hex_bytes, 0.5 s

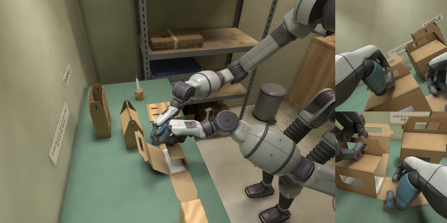R -3 697 645, 13 86 -49, -97 1 -24, 20, tips 26 30 132, 26 86 133, 9 54 91. L -21 588 540, -63 77 -4, 75 63 21, 0, tips 26 -52 131, 28 -65 134, 9 -56 78. Base. Camera 697, 0 62 78, 100 0 0

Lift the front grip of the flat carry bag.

800800800800800800D0C8008008008008008008008008008437D66CA79D7E97E9FFF80585B82C7D373E896800800800800800800
